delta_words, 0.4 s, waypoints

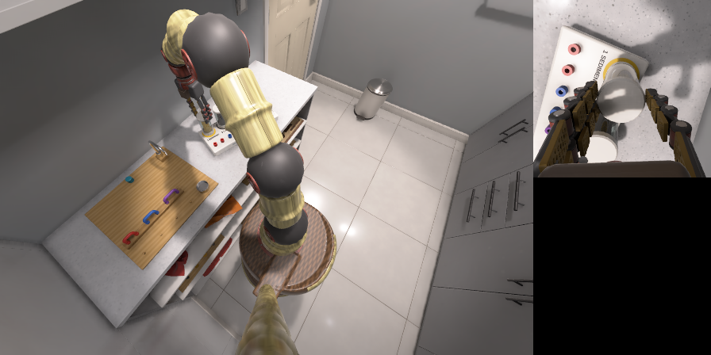R -299 637 644, 0 100 1, -89 0 45, 59. Base. Camera 795, 0 89 45, 100 0 0

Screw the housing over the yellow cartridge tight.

R away 1 cw 2 close 7 B500500500
